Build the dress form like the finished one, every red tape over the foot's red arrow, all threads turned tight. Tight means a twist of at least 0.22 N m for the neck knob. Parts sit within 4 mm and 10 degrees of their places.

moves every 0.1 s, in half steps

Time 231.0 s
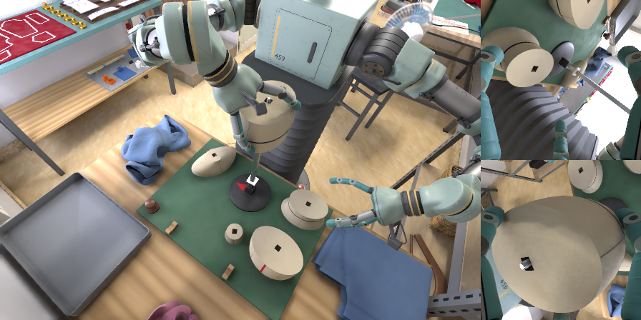C554 R518598347556582513418557500137t500423648i563537647m432540647e454581393 L576650318426564518444454431140t500578647i568461647m433461647e674606352

R499620504500500500500i460480501m544475503
R499620504
R501620504
R501620504e503586513
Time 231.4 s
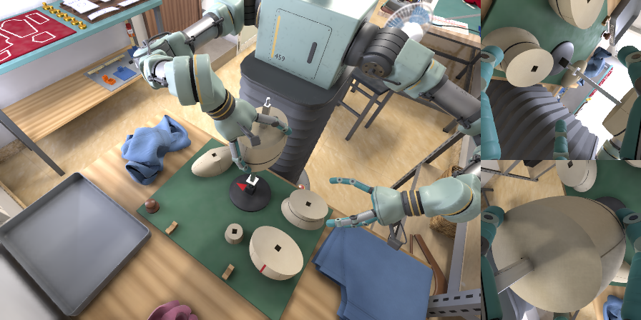C554 R518618347556582513418557500137t500423648i563537647m432540647e452595395 L576649318426564518444454431140t500578647i568461647m433461647e674606352

R499622504
R499622504
R499620504
R499614504
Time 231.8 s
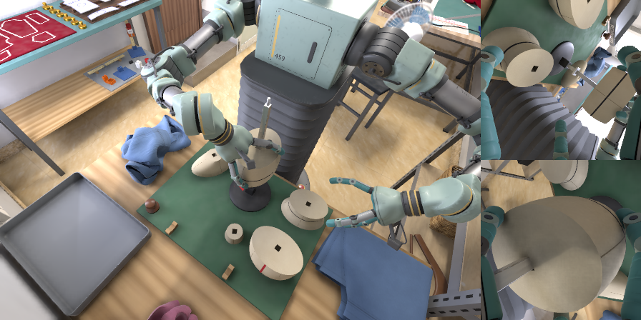C554 R518638347556582513418557500137t500423648i563537647m432540647e453608399 L576650318426564518444454431140t500578647i568461647m433461647e674606352

R499604504
R499592504
R499574504e514546512
R499558504
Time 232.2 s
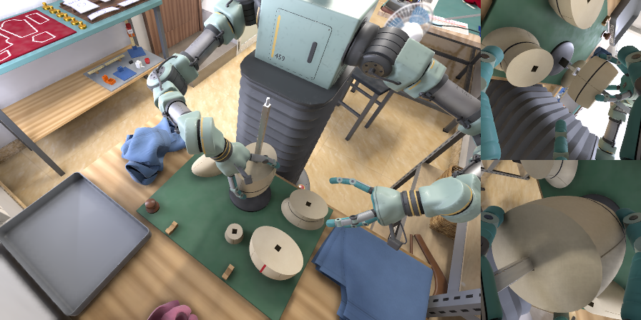C554 R518653347556582513418557500137t500423648i563537647m432540647e454617401 L576650318426564518444454431140t500578647i568461647m433461647e674606352

R501542504
R499532504
hold
R500508502
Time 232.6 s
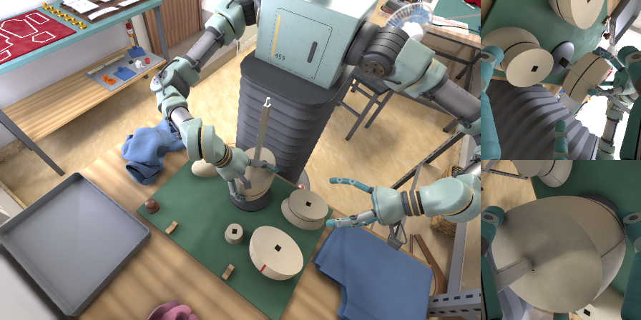C554 R518658347556582513418557500137t500423648i563537647m432540647e455621403 L576650318426564518444454431140t500578647i568461647m433461647e674606352

hold
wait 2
Rt500515503i480490503m522487505
R499500504t500501500i500500501m501500500
Rt500499500i501501500m499501500
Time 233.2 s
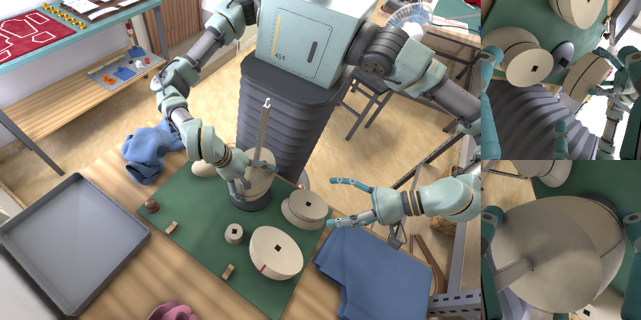C554 R518658347556582513418557500139t500422647i564537647m431540647e455621402 L576650318426564518444454431140t500578647i568461647m433461647e674606352

R499498504t500498500i502501500m498501500
Rt500497500i502502500m497501499
R497494503t500493497i509505497m494503496
R491484502t500488494i512507494m491505494
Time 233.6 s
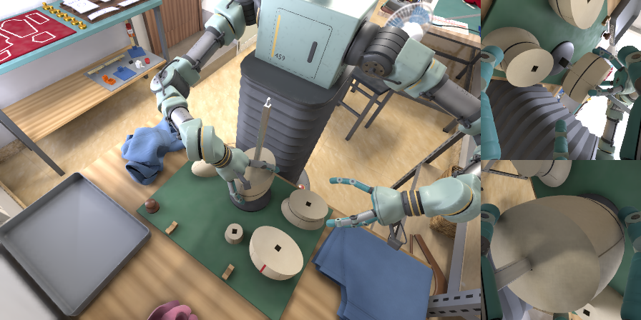C554 R518658347556582513418557500142t500417646i568540647m427542645e455621403 L576649318426564518444454431140t500578647i568461647m433461647e674606352

R484474500t500491495i511506495m493504496
R470460497500502500500i507503496
R458452494500506500500
R447450491498514500500
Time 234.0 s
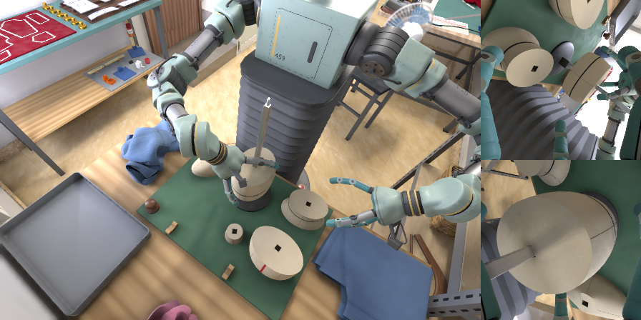C554 R514653346556582513417556501142t500408641i579545642m420546641e453617403 L576649318426564518444454431140t500578647i568461647m433461647e674606352

R440456493498522500500
R435464498497530497500
R429470505497534497500
R433478512497532495500
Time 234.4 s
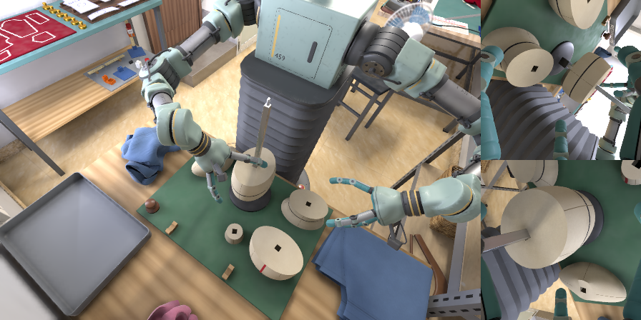C554 R504648345558581503419557512142t500408641i579546641m420546641e447615408 L576649318426564518444454431140t500578647i568461647m433461647e674606352

R438484518497530495500
R449490522499524496500
R459492523499520498500e479520542
R473494516e487512526
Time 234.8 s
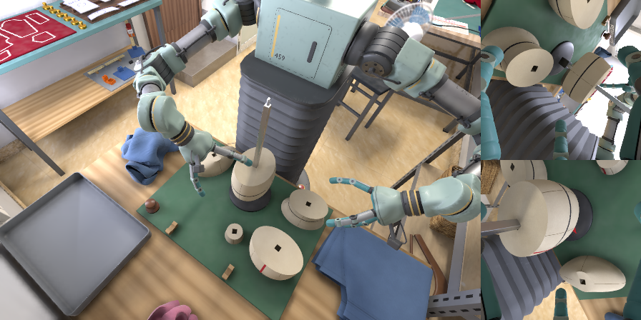C554 R495646347560580494423559523142t500408641i579546641m420546641e441617416 L575649318426564518444454431140t500578647i568461647m433461647e674606352

hold
R495498505
R499498504500502500500
hold
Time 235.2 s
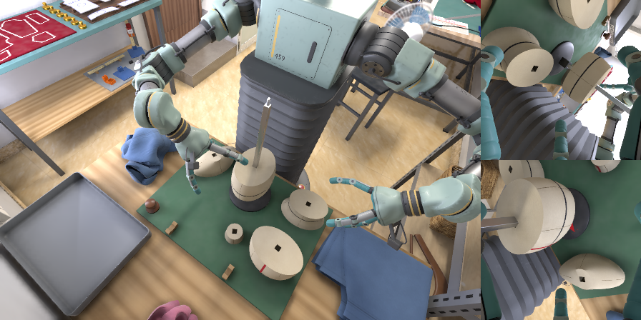C554 R493645348560580492424559525142t500408641i579546641m420546641e440618418 L576650318426564518444454431140t500578647i568461647m433461647e674606352

hold
hold
R489498510500504498500t500507504i496498503m506496504 L500502508499500496500
R479498519499510498500t500508504i495497503m507496504 L499508514498500491500
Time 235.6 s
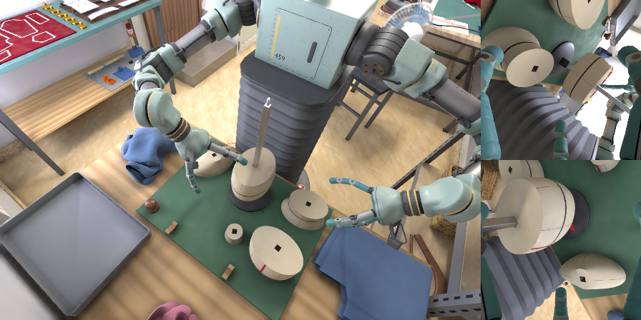C554 R493646348560580491424560526142t500411643i578545642m423544643e440619418 L576650318426565518443454431140t500578647i568461647m433461647e674606352

R465498533499520496500i495497504m506496504 L498514518498502485500
R456498545498526493500t500503502i495497503m505497503 L497516520497502481500
R448500559499532489500i496498503 L497516520496502474500
R443502570497536489500t500502501 L499518522495504470500e481440458
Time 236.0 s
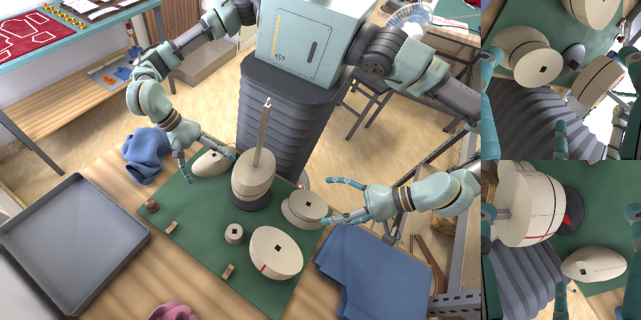C554 R486646355561577482431563536142t500416646i573542646m429541647e436622429 L575653321434573518438460433140t500578647i568461647m433461647e673601349

R444504575497538487500t500502500i495497502m505497502 L499518522496504468500e479464462
R449504574499538487500t500502500i499499500m500501500 L501518521495504470500
R451504574499536487500m499501500e492536614 L501518521495502470500
R450506578499536485500m498501499 L501520523496502468500
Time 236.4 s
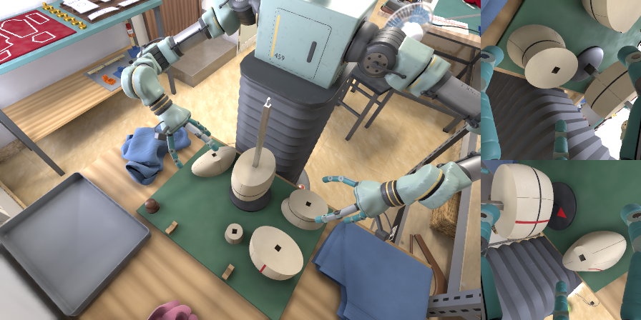C554 R477646366561573468444568549142t500418646i571540647m429541647e433628447 L575657324448584517430470435140t500578647i568461647m433461647e670598344

R451508581498536483500 L499522522494502468500
R452508579498534483500 L497520520494504468500
R455508573498532485500 L496518517495504472500
R459508566499526487500 L496516516496502474500
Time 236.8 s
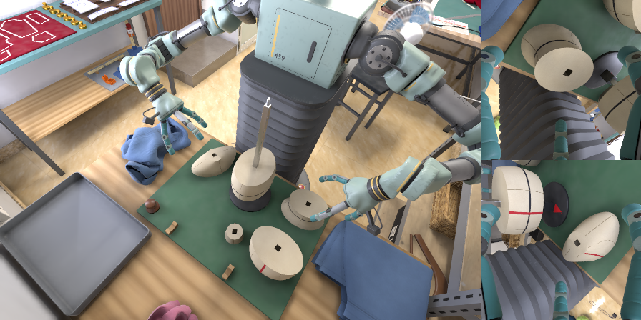C554 R470648377560567456461572557142t500419646i571541646m429541647e433632467 L575661327463592515425480437140t500578647i568461647m433461647e665607340

R463506559499520489500 L496514516497502479500
R470506548 L498514516498502483500
R476504537499506496500 L499512514497502487500
R486502523
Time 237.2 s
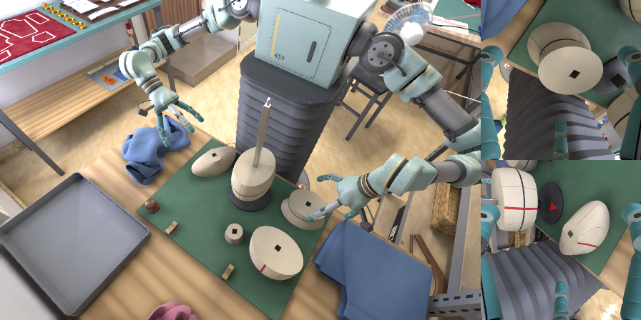C554 R465649385559564452468574559142t500419646i571541646m429541647e434631480 L575663329472595514423486438140t500578647i568461647m433461647e660611338

hold
hold
R500498502
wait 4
R502498500 L502500500
hold
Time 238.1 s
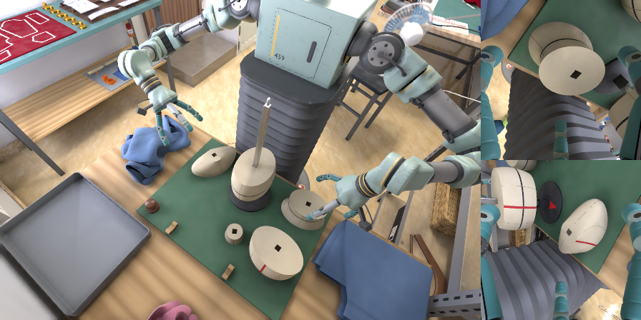C554 R464649385559564451468574559142t500419646i571541646m429541647e435631481 L575664329473595514423487438140t500578647i568461647m433461647e659612337

hold
R502496500
hold
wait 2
L497518505t500497500i497502500m502501500
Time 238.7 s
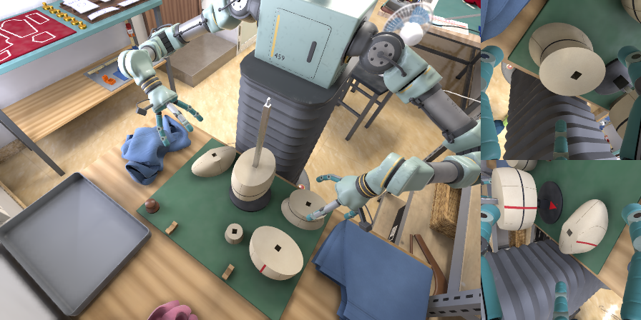C554 R464649385559564451468574559142t500419646i571541646m429541647e434631481 L575664329473595514423487438140t500578647i568461647m433461647e659612337

L494536509t500495500i496502500m504502500
L489554512i496502500
L487556511t500497500i496502500m503502500
L487550509t500498500i496502500m503502500
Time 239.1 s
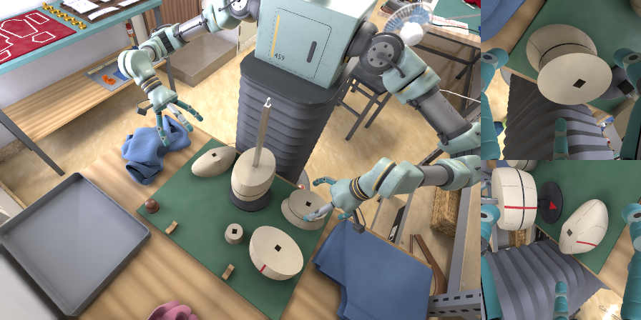C554 R464649385559564451468574559142t500419646i571541646m429541647e434631481 L573671330473595514423487438129t500572647i563464647m437463647e658616338

L490538508t500498500i496502500m503502500
L492522506t500498500i496502500m503502500
L497510503t500497500i496502500m503502500
Lt500497500i496502500m503502500
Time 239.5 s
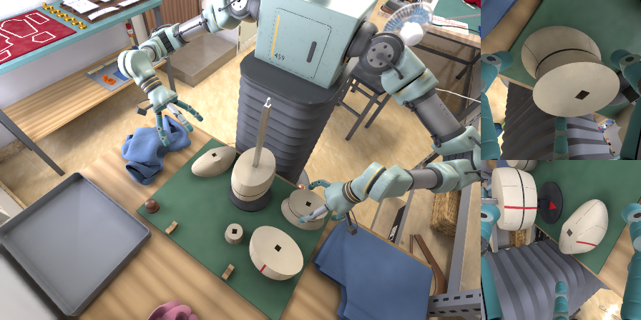C554 R464649385559564451468574559142t500419646i571541646m429541647e434631481 L572676331473595514423487438120t500569647i558466647m441466647e657620339

Lt500497500i496503500m503502500
Lt500497500i496503500m503502500
Lt500497500i496503500m503502500
Lt500497500i496502500m503502500
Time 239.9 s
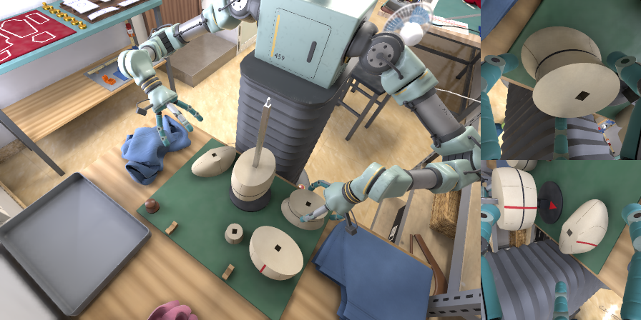C554 R464649385559564451468574559142t500419646i571541646m429541647e434631481 L572676331473595514423487438111t500565647i553470647m444468647e657620339

Lt500497500i496502500m503502500
Lt500496500i496502500m504502500
Lt500501500i496502500m499499500
Li496502500
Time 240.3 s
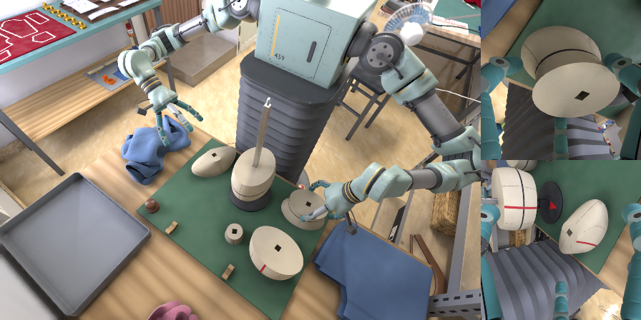C554 R464649385559564451468574559142t500419646i571541646m429541647e434631481 L572676331473595514423487438105t500563647i548472647m446468647e657620339

Li496503500
Li496503500
Li496503500
Li496502500
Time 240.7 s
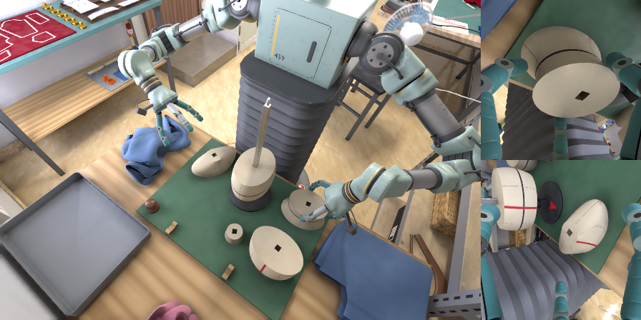C554 R464649385559564451468574559142t500419646i571541646m429541647e434631481 L572676331473595514423487438103t500565647i544475647m445468647e657620339

Li496502500
Li496502500
Li496502500
Li496502500
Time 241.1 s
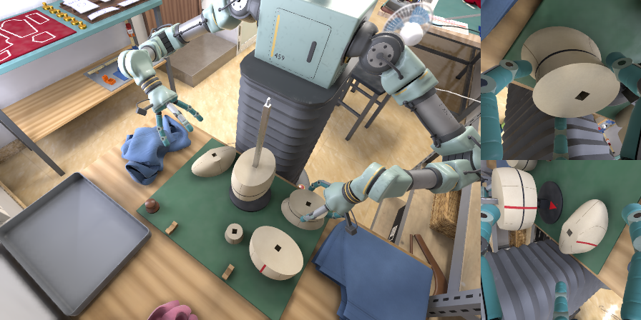C554 R464649385559564451468574559142t500419646i571541646m429541647e434631481 L572676331473595514423487438100t500565647i539477647m445468647e657620339

Li496502500
Li496503500
Li496503500
Li495503500
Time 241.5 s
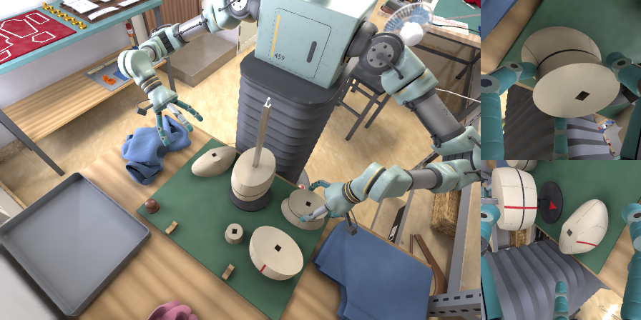C554 R464649385559564451468574559142t500419646i571541646m429541647e434631481 L572676331473595514423487438097t500565647i535480647m445468647e657620339

Li495502500
Li495502500
Lt500484500i488507497m512507501
Lt500473498i477513490m527516498
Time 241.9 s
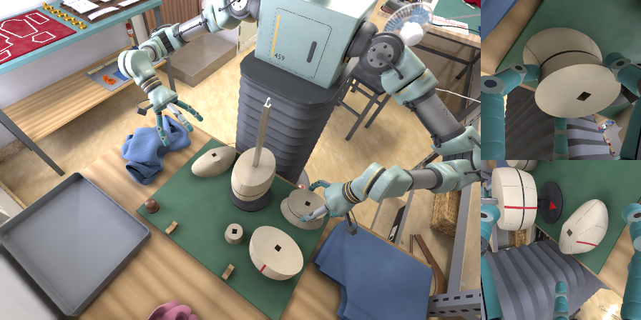C554 R464649385559564451468574559142t500419646i571541646m429541647e434631481 L572676331473595514423487438090t500562647i530482647m446468647e657620339

Lt500466495i469518483m537522494
hold
Lt500470496i471519484m535523494
Lt500471496i472520484m535524494
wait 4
L500496500
hold
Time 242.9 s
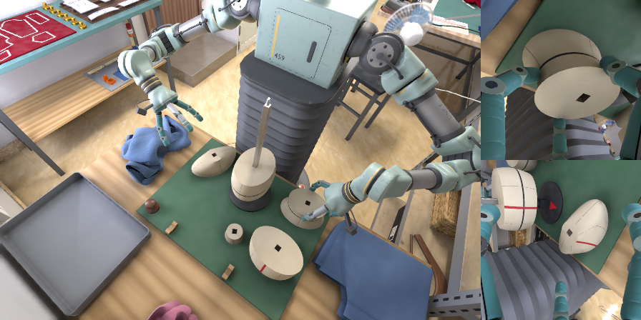C554 R464649385559564451468574559142t500419646i571541646m429541647e434631481 L572676330473595514423487438085t500558646i528482646m448468647e656620339

hold
hold
L501480502
L500462502
L492438498500496500500
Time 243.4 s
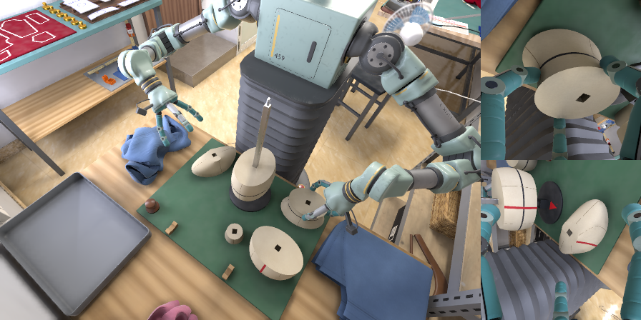C554 R464649385559564451468574559142t500419646i571541646m429541647e434631481 L572675330473595514423487438085t500558646i528482646m448468647e656619338

L481416493500492500500
L470394488500482498500
L462376487501472496500t500471496i476517487
L458364487501462494500
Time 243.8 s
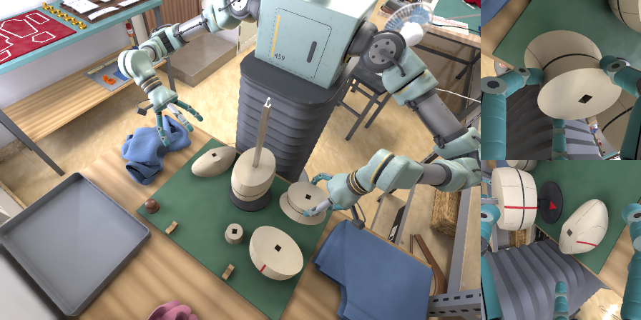C554 R464649385559564451468574559142t500419646i571541646m429541647e434631481 L568660329473595512428488432082t500557646i525484645m450467647e652616333

L458356487500456494500m532525493
L461352492500452494500
R501498502 L464350495500452494500
L467350500500450494500i475516487m531526494
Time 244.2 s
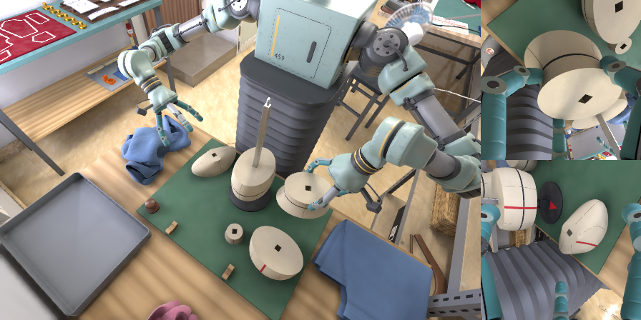C554 R464649385559564451468574559142t500419646i571541646m429541647e434631481 L561638327474597505446490416082t500558646i526484645m451468647e640610323

L468348504499450496500e417412442
L467348508499450498500e424390450
L468348513499450498500e428372459
Re499500496 L469348519498448500500e433362471
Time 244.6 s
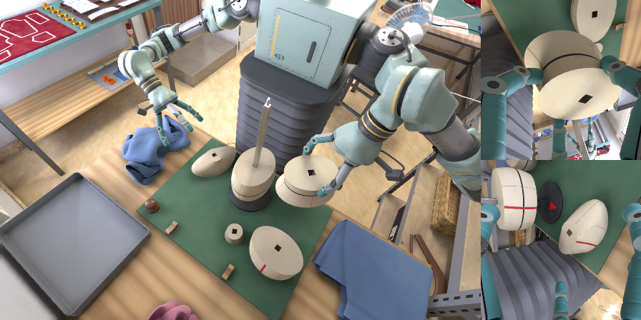C554 R464649385559564452468574559142t500419646i571541646m429541647e435631481 L556614327476597498471491405082t500558646i525484645m450468647e628594315

L468348523498448500500i476516488m530527494e438352483
L466350529498448501500e441348496
L463352534498448501500e441348506
L461356542495448503500e437346520
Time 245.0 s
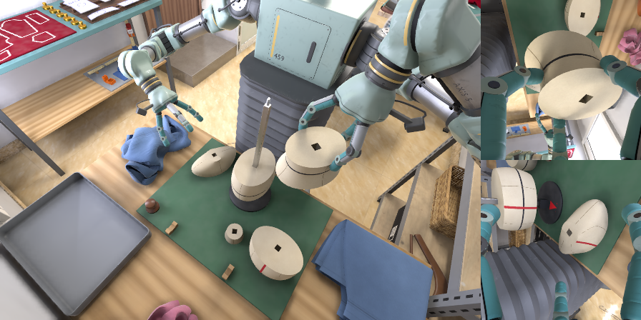C554 R464649385559564451468574559142t500419646i571541646m429541647e434631481 L550591330479597491499490400082t500558646i525484645m450468647e618571313

L455360549495448505500e437350530
L451368558495448505500e432354541
L444376567497448505500e425360552
L436394577496450507500t500470496i477515488m530527493e418372558
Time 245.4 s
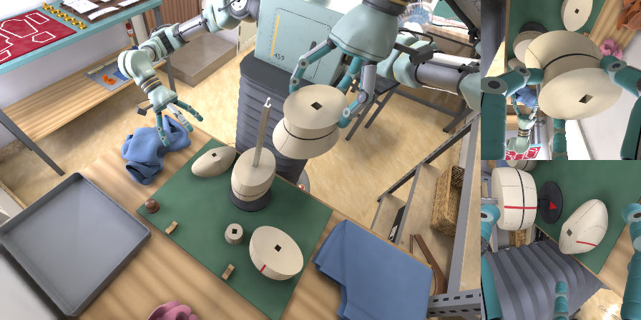C554 R464649385559564451468574559142t500419646i571541646m429541647e434631481 L543570338481597482527488405082t500558646i525484645m450469647e607547318

L427414585496452507500e408390562
L425444588494458507500e406414557
L428472583496466507500e406440549
L439500571497476505500
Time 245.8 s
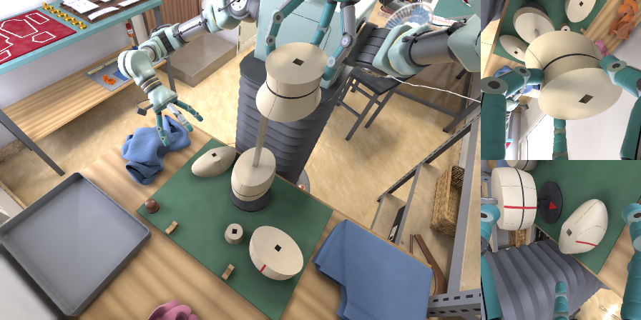C554 R464649385559564451468574559142t500419646i571541646m429541647e434631481 L531560351483596476550487414082t500558646i525484645m449469647e593531328

L454522554499486504500
L473532534500492502500
L487532519
L496522509i478515489m530528493
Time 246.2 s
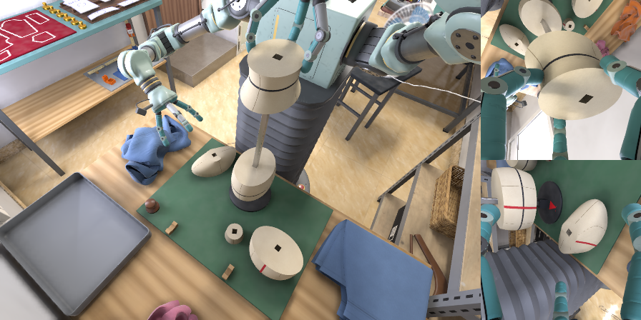C554 R464649385559564451468574559142t500419646i571541646m429541647e434631481 L524564358484595474556487418082t500558646i525484645m449469647e583531329

hold
hold
hold
hold
hold
